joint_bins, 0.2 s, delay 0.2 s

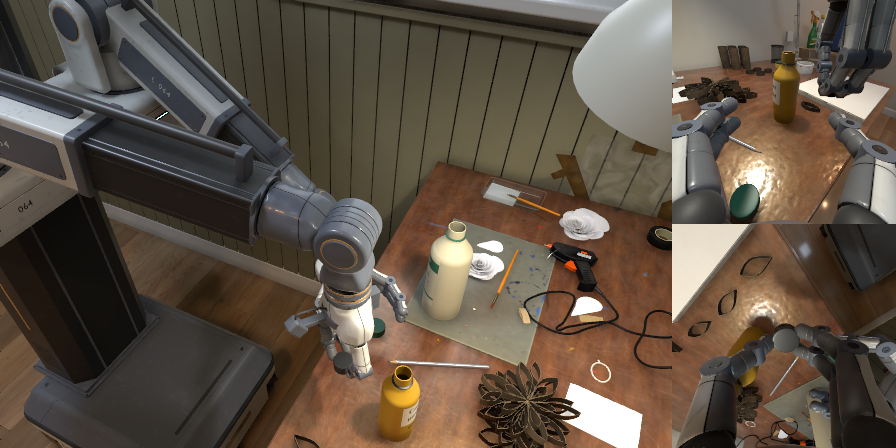R joints -6 83 198 0 -83 -137, 661 -105 123, 0 0 -100, -80 60 0, 18, tips 0 -18 144, 12 19 146, -12 16 145. L joints -2 55 104 115 -45 -41, 655 -12 103, 72 -67 -17, -68 -73 0, 100, tips 0 59 145, 12 -58 147, -12 -58 147. Torso joints 686. Camera 830 -484 750, -33 67 -66, 90 44 0

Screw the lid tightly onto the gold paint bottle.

128 135 143 128 121 96 7 128 128 128 128 128 127 128 128 128 124 130 135 129 132 129 203 128 128 128 128 128 128 128 128 128 128
